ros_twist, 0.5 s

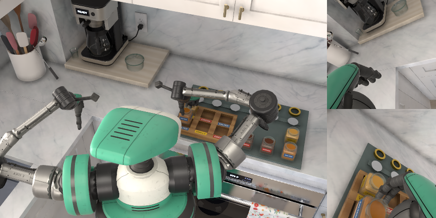R 479 -212 120, 0 1 -100, 80 -60 -1, 38, tips 15 21 124, 24 74 125, 6 74 125, -10 43 56, -22 42 51. L 392 228 222, 0 0 -100, -100 0 0, 96, tips 15 12 123, 21 -106 124, 4 -106 125, -13 -107 122, -28 -104 102. Base. Camera -659 -8 1258, 71 -7 -70, -11 -99 -2

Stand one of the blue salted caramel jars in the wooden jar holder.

right_twist: {linear: {x: 0.000, y: -0.002, z: -0.026}, angular: {x: 0.00, y: 0.00, z: 0.00}}
right_gripper: {position: 0.023}
right_thumb: {thumb_x: 0.000, thumb_y: 0.000, thumb_z: 0.000}
right_index: {index_x: 0.000, index_y: 0.000, index_z: 0.000}
right_middle: {middle_x: 0.000, middle_y: 0.000, middle_z: 0.000}
right_ring: {ring_x: 0.000, ring_y: 0.000, ring_z: 0.000}
right_little: {little_x: 0.000, little_y: 0.000, little_z: 0.000}
left_twist: {linear: {x: 0.000, y: 0.000, z: 0.000}, angular: {x: 0.00, y: 0.00, z: 0.00}}
left_gripper: {position: 0.096}
left_thumb: {thumb_x: 0.000, thumb_y: 0.000, thumb_z: 0.000}
left_index: {index_x: 0.000, index_y: 0.000, index_z: 0.000}
left_middle: {middle_x: 0.000, middle_y: 0.000, middle_z: 0.000}
left_ring: {ring_x: 0.000, ring_y: 0.000, ring_z: 0.000}
left_little: {little_x: 0.000, little_y: 0.000, little_z: 0.000}
cmd_vel: {linear: {x: 0.000, y: 0.000}, angular: {z: 0.000}}
